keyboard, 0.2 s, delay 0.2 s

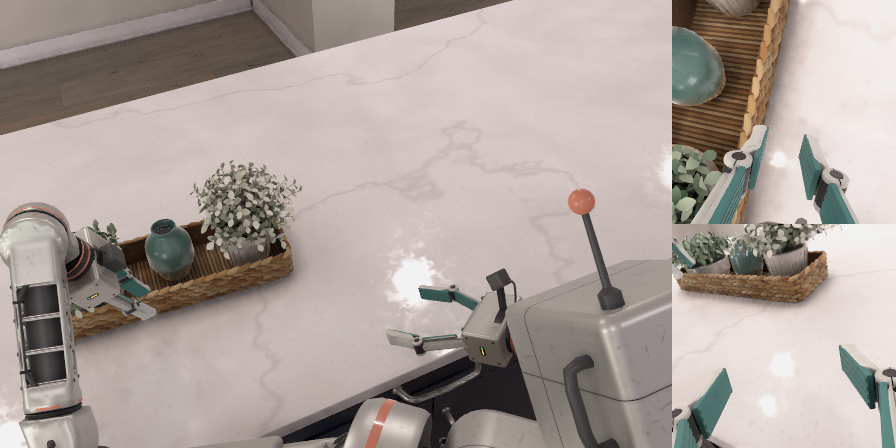R 89 858 724, -79 34 50, 54 1 84, 100. L -361 835 752, 25 90 36, 35 27 -90, 32. Camera 943, -3 67 74, 100 4 0

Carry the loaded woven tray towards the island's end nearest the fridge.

-
